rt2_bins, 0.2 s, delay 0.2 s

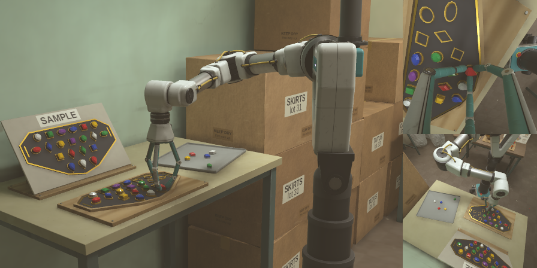R 506 -142 32, 0 0 -100, -82 57 0, 17, tips 0 -15 199, 13 8 199, -13 8 199. Base. Camera 156 1377 569, 14 -96 -23, -99 -15 0

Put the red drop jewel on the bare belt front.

0 128 128 129 128 128 128 230 128 124 129 135 131 131 121 132 131 128 128 128
